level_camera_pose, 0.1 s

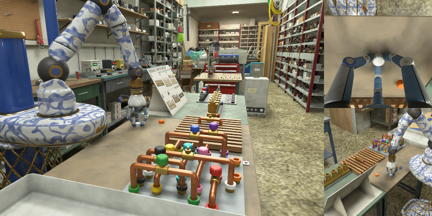R -123 348 1075, 0 100 0, 74 0 67, 24, tips 0 -19 147, 18 11 147, -17 10 147. Base. Camera 338, 0 24 97, 100 1 0
R469587519500600500574500567024t500500500i500500500m500500500 B500500500

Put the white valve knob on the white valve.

R469587519500600500574500567008t500505498i494496497m506496497
